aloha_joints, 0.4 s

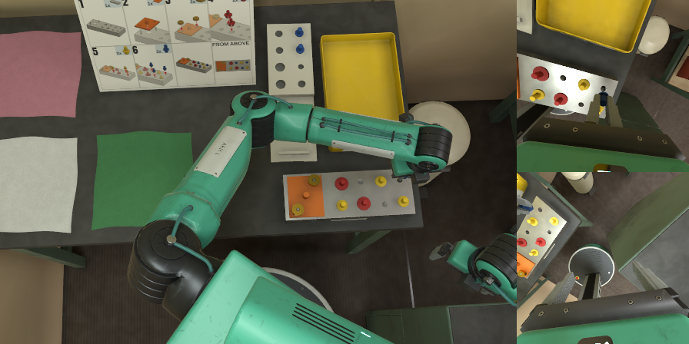R joints 76 56 -78 136 -95 96 -101, 398 -216 1094, 0 0 -100, 0 -100 0, 110. L joints 60 12 -73 88 60 -98 113, 564 -30 959, 0 -1 -100, 69 -73 1, 12. Torso joints 758. Base. Camera 88 72 2221, 21 15 -97, 57 -82 0
[1.050, 0.204, -1.273, 1.538, 1.050, -1.703, 1.976, 0.10, 1.334, 0.983, -1.355, 2.376, -1.651, 1.677, -1.767, 1.00, 0.758, 0.000, 0.000, 0.000]

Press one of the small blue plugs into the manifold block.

[1.037, 0.202, -1.281, 1.525, 1.037, -1.686, 1.969, 0.00, 1.334, 0.983, -1.355, 2.376, -1.651, 1.677, -1.767, 1.00, 0.758, 0.000, 0.000, 0.000]
